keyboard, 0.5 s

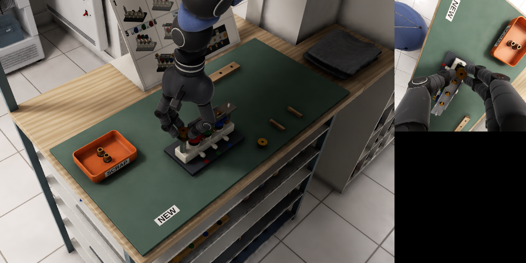R -6 659 642, -4 100 2, -93 -4 37, 16, tips 0 -21 176, 15 18 178, -15 17 178. Base. Camera 785, 3 72 69, 100 -4 0

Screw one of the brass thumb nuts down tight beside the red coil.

> r1 w1 z13 thumb 0 -6 0 index 0 6 0 middle 0 6 0
